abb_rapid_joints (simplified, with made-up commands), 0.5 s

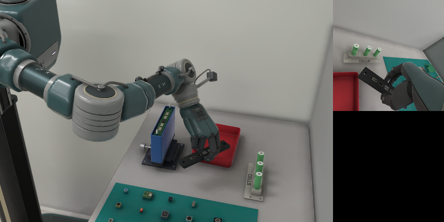R joints 82 24 -97 96 49 -98 117, 576 -55 892, 0 0 -100, 72 -69 1, 27, tips 15 27 124, 23 69 125, 6 69 125, -10 42 57, -22 42 51. Torso joints 686. Base. Camera 655 -917 1568, -18 83 -54, 98 21 0
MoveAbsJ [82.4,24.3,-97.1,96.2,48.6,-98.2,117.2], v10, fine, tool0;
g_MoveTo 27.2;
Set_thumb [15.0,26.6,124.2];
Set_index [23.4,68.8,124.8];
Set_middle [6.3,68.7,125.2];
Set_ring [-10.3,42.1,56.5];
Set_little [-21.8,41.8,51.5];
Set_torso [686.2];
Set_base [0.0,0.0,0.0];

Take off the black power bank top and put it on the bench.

MoveAbsJ [77.8,19.3,-98.7,78.9,48.0,-94.9,121.9], v200, fine, tool0;
g_MoveTo 12.2;
Set_thumb [16.1,42.5,120.1];
Set_index [22.9,62.0,123.2];
Set_middle [6.0,61.1,122.0];
Set_ring [-10.5,42.3,56.4];
Set_little [-21.1,40.9,51.9];
Set_torso [685.0];
Set_base [-0.1,0.1,0.0];
